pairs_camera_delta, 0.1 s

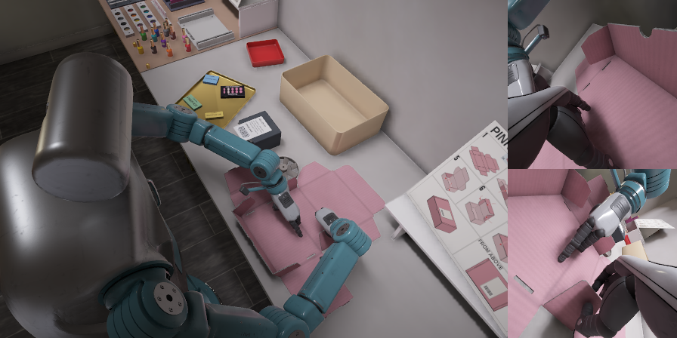R 224 180 1088, 25 43 87, -45 -75 49, 13, tips 17 25 107, 18 63 108, 6 44 74. L 106 163 1133, 10 51 85, -63 -63 45, 72, tips 16 13 123, 15 -104 124, 6 -44 74. Base. Camera 1030, 1 -58 -81

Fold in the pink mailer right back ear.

R: position x=+12 y=+7 z=-11 rotation rx=+0.0 ry=+0.3 rz=-1.5 grip=-6 thumb thumb_x=+0 thumb_y=+4 thumb_z=+0 index index_x=+0 index_y=-6 index_z=+0 middle middle_x=+0 middle_y=+0 middle_z=+0 | L: position x=-5 y=+9 z=+13 rotation rx=-0.2 ry=-0.8 rz=+0.1 grip=-15 thumb thumb_x=+10 thumb_y=-20 thumb_z=+4 index index_x=+1 index_y=+14 index_z=+4 middle middle_x=+0 middle_y=+0 middle_z=+0
